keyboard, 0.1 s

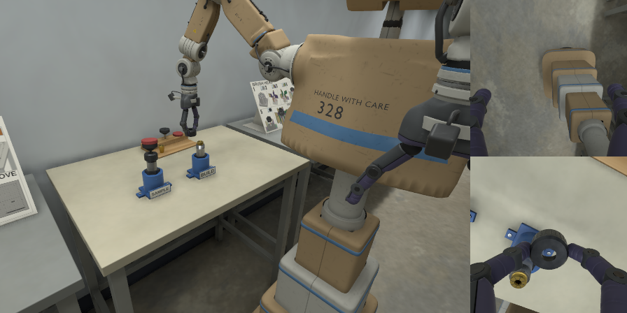R -162 351 959, -1 100 1, 35 -1 94, 36, tips 0 -26 146, 0 27 147. L 228 197 249, 0 100 0, -72 0 69, 126, tips 0 75 146, 0 -74 147. Base. Camera 506, 2 43 90, 100 -4 0

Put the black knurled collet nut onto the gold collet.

R> d13 r2 s16 q7 x14
